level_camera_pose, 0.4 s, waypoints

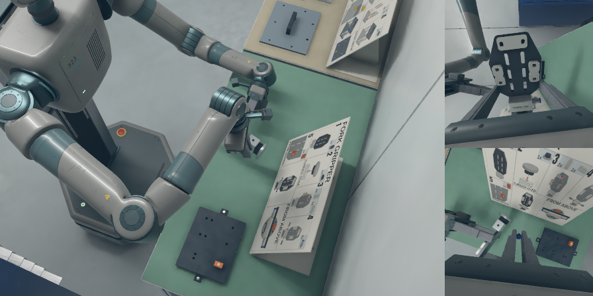R 63 1178 552, 22 98 -1, -15 2 -99, 13. L 43 1280 646, -35 0 -94, -12 99 4, 105. Base. Camera 1415, -1 90 43, 100 1 0
R516795388522598499485502401013 L511820411465500406488599504105 B500500500

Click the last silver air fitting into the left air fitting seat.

R520795406520598501490503401000 L511820412465499406488599504095
